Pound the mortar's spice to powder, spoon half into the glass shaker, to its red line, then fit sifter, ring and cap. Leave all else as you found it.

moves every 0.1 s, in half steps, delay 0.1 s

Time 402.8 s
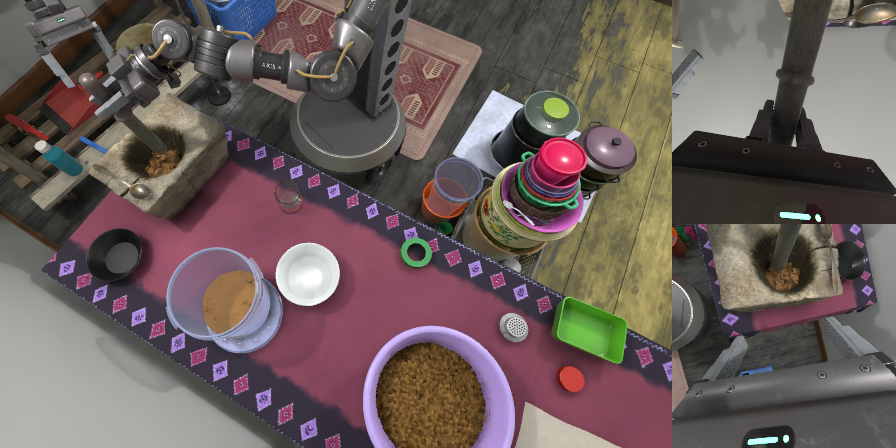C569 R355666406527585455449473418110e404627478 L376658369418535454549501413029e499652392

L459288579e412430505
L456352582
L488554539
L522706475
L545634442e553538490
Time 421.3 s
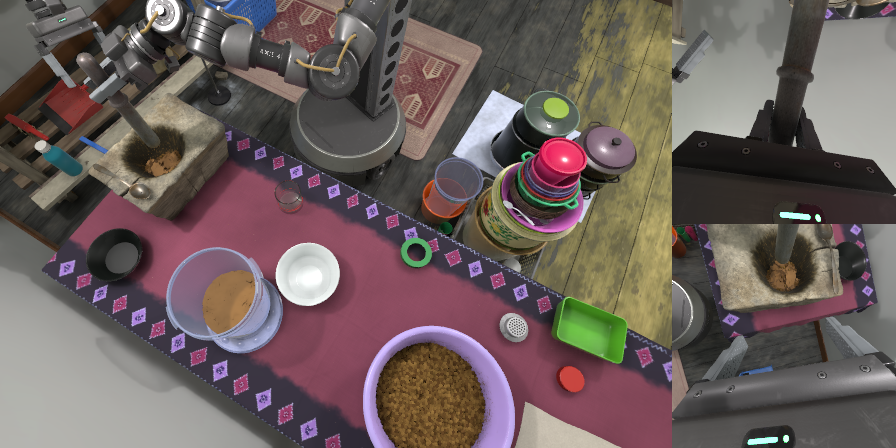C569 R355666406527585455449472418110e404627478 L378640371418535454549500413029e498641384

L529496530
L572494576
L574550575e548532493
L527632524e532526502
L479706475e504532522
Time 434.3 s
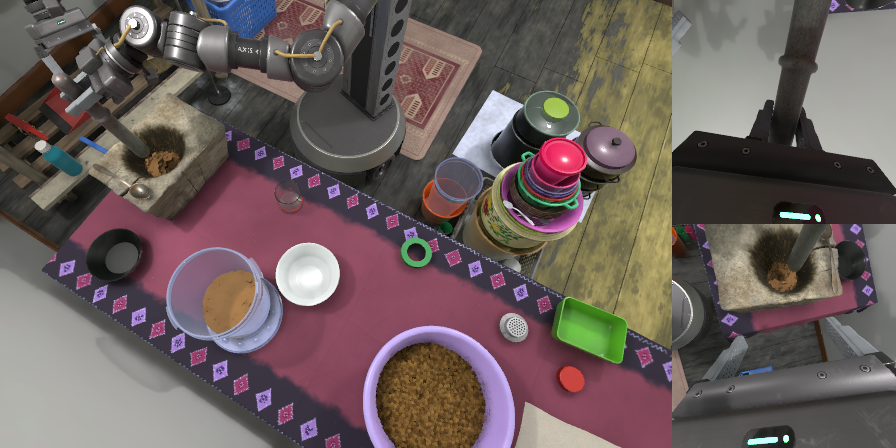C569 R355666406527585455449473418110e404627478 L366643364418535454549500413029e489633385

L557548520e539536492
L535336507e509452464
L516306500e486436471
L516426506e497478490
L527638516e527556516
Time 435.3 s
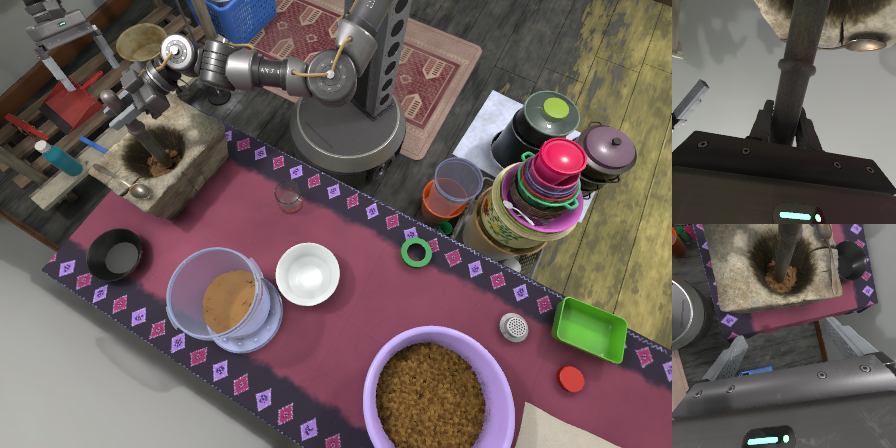C569 R355667404527585455449473418110e404627478 L373654371419535454550500413029e496641385

L500624515e500536523
L542696470e542566509
L549548460e540516481
L523334479e499448467
L504300499
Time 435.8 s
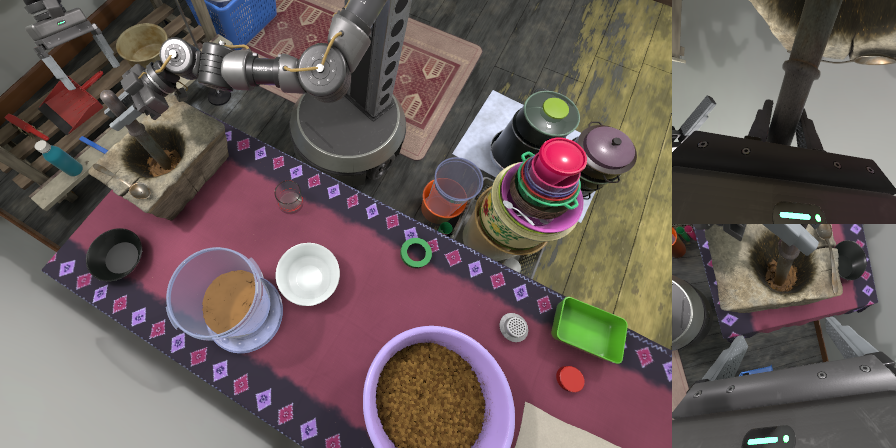C569 R355667405527585455449473418110e404627478 L373665372419535453549498413030e495643387

L506422500
L519632493
L534718479e537574521
L540584510e528532503
L526356557e491466484
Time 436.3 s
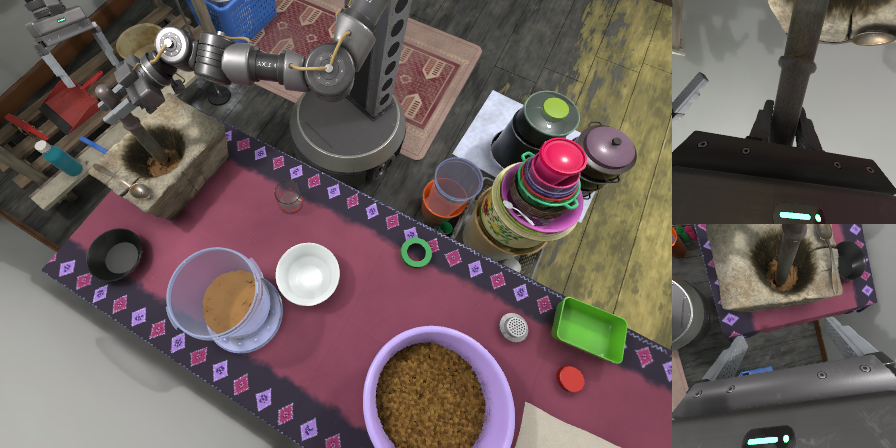C569 R355667406527585455449473418110e404627478 L375665370419536454549500413029e498644386

L520304590e471460491
L516366585
L510534539
L500668477
L499690440e517532510
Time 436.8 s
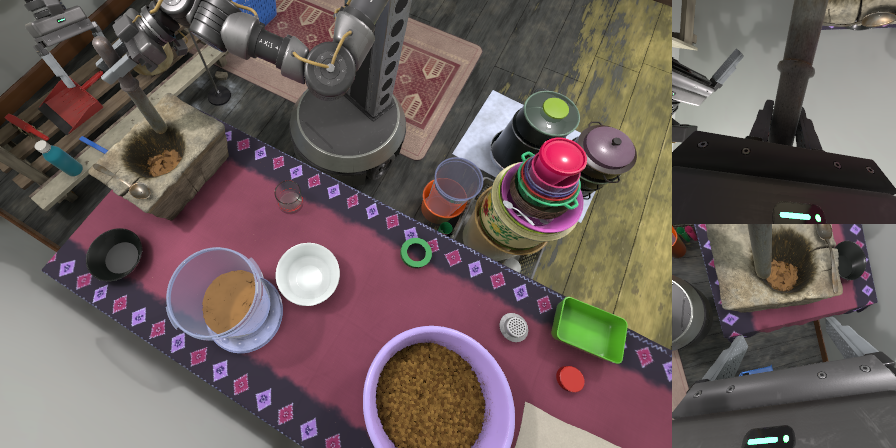C569 R355666406527585455449472418110e404627478 L379644385418535454549500413029e497641384

L494504456e498488494
L492312492e474442482
L491294506e468446488
L499416502e479478499
L498606484e502528514
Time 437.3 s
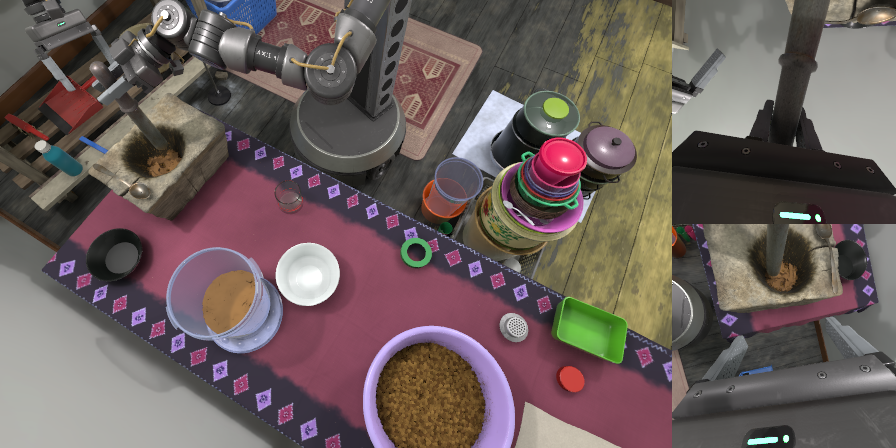C569 R355667405527585455449473418110e404627478 L377642375418534453549500413029e497636382

L494722462e508560531
L505612464e509526510
L513378486e494456477
L516294506e486436471
L507346504e481450484
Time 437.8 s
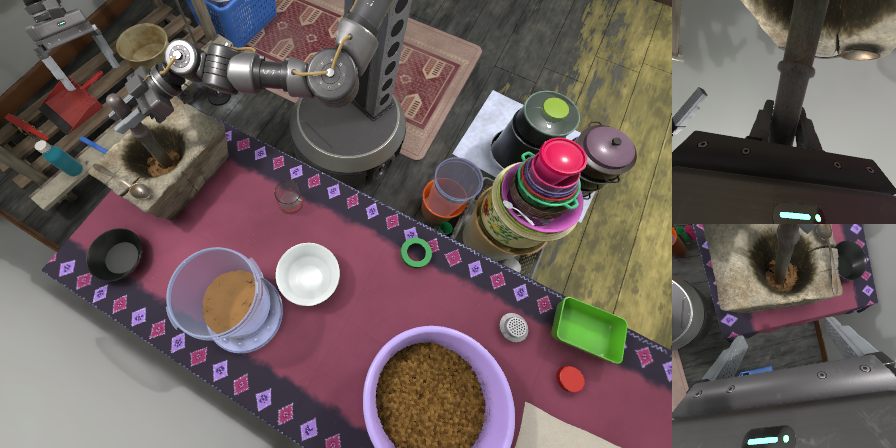C569 R355667405527585455449473418110e404627478 L376660370419536454549500413029e499640382

L508448506e487484499
hold
hold
hold
hold
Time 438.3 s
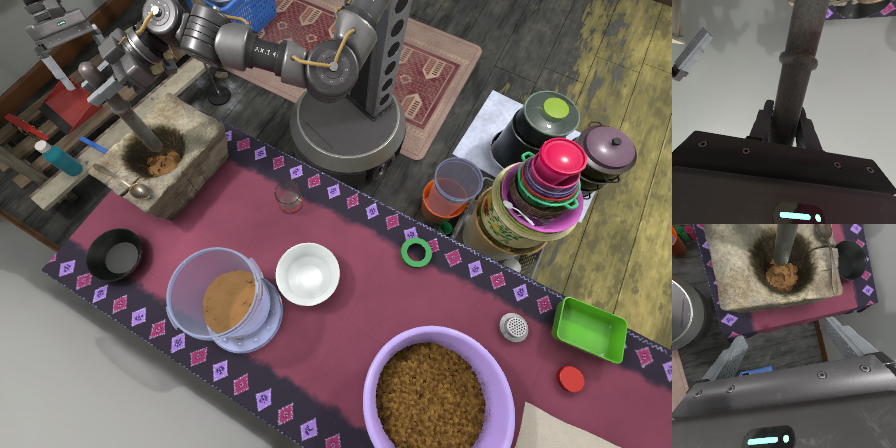C569 R355667405527585455449473418110e404627478 L376641370419535454549500413029e497635380

L568492529
L613512544
L587578532e573538485
L514640507e519530509
L464688489e478540535
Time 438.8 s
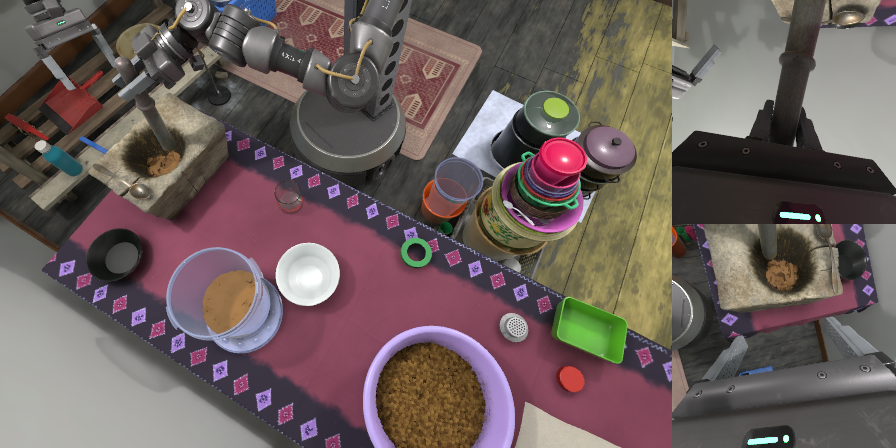C569 R355667405527585455449473418110e404627478 L391645375418535454549501413029e509640377

L460604490e467524530
L478430502e467476501
L494316508e463446487
L497312505e461450492
L499412511499500502500e473476501
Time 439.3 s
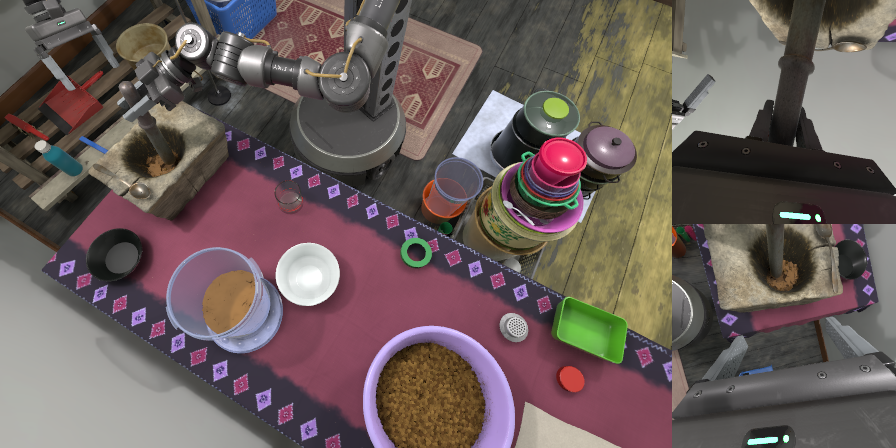C569 R354667405527585455449473418110e404627478 L383652373419535454550500413029e504640379

L486568508e490514511
L470678498e489542530
L479704485e486554541
L511532470e506502498
L544360463e526450458
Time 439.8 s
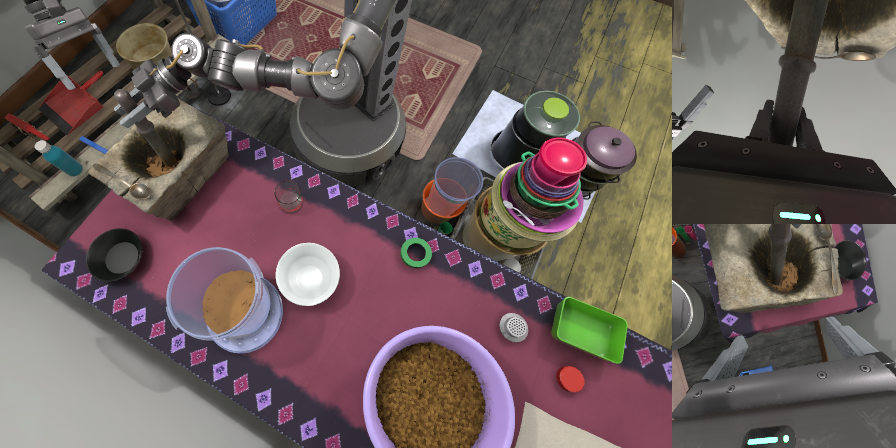C569 R355667405527585455449473418110e404627478 L378666372418533453550500413029e501643383

L558306447e535438447
L558360447e533454462
L537510476e527506491
L492644510e498556530
L463706539e466578559
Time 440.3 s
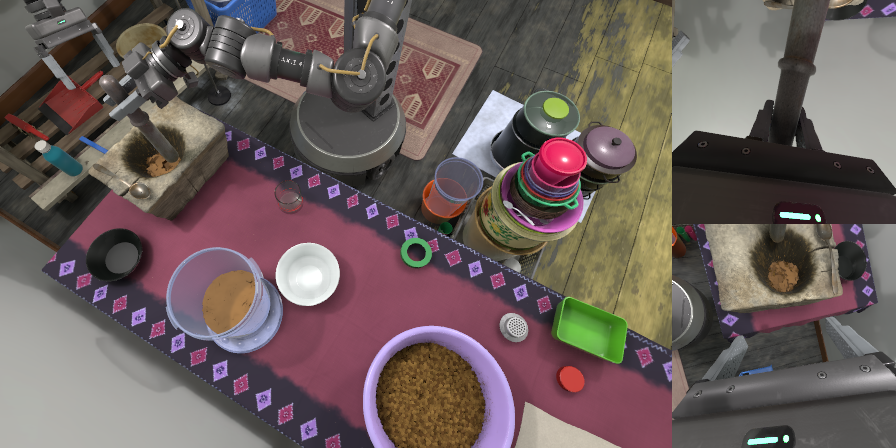C569 R355666406527585455449473418110e404627478 L389643361418535453550500413029e510635374

L470568535e463524531
L494354522e466450488
L509298512e471434477
L510356516e475458490
L501524520e490510509
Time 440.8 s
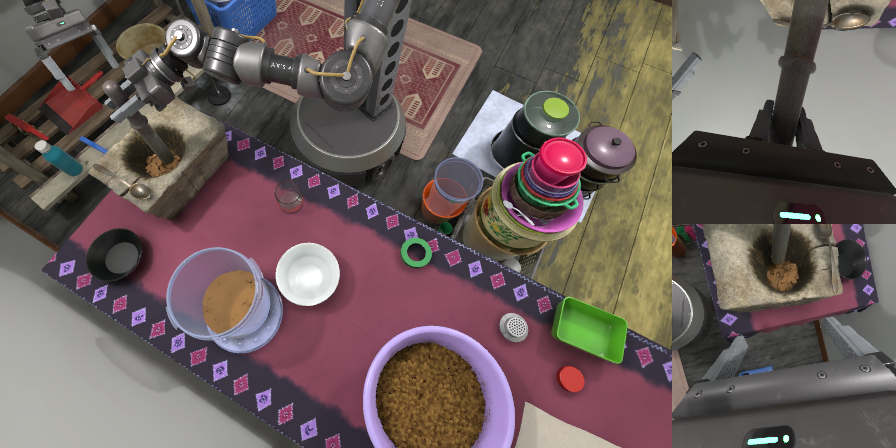C569 R355667405527585455449473418110e404627478 L383645367418534454550500413029e504636377

L481654524e491548529
L475720521e482568550
L477554483e474508519
L479348446e466428480
L483304420e467412470
